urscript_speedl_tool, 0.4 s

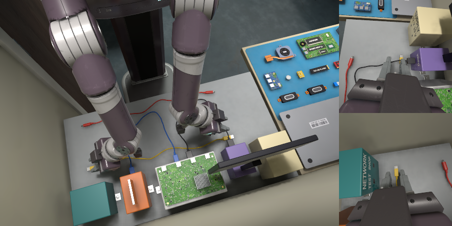R -257 749 99, -62 76 -19, -30 -1 95, 26. L 174 722 228, 64 76 6, 9 1 -100, 26. Base. Camera 813, -1 94 35, 100 1 0

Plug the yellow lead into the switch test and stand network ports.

speedl(in_tool([-0.031, -0.002, 0.075, 0.00, -0.02, 0.00]), a=5) # right
rq_move(185) # right
speedl(in_tool([0.000, 0.000, 0.000, 0.00, 0.00, 0.00]), a=5) # left
rq_move(185) # left
set_base([0.000, 0.000, 0.000])
